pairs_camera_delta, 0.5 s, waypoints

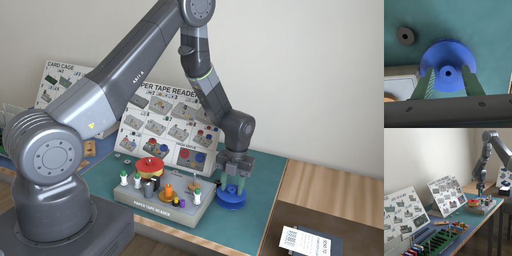R 127 193 994, -4 90 43, 91 21 -36, 44. Base. Camera 1389, 4 -90 -43

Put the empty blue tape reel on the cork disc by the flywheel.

position x=+0 y=+2 z=+1 rotation rx=+0.2 ry=+0.1 rz=-0.2 grip=-44 | base forward=+0 left=+0 turn_left=+0.0
